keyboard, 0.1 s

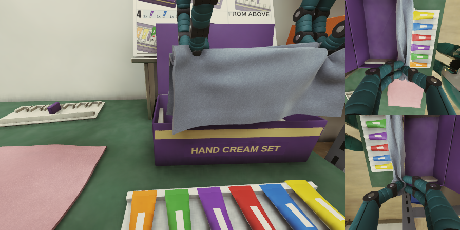R 206 -7 213, -5 100 0, -5 -1 100, 0, tips 0 -6 142, 12 9 145, -12 9 146. L 29 -7 196, 3 100 0, 3 0 -100, 0, tips 0 7 143, 12 -6 145, -12 -7 146. Base. Head 23 25. Camera 215, 0 42 91, 100 0 0

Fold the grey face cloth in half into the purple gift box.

R> d1 f8 s2 L> d1 f8 s2
